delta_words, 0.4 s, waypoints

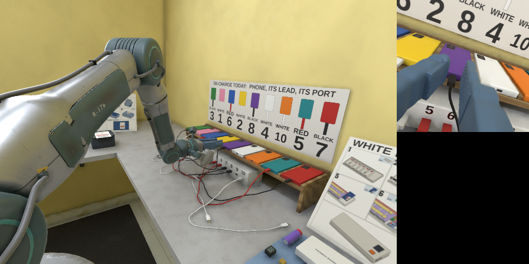R 106 293 830, 84 4 54, 54 -4 -84, 18. Base. Camera 426, 1 28 96, 100 -4 0

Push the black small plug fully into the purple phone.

R right 4 down 18 away 6 tipnear 2 ccw 1 tipleft 3 close 5 B500500500
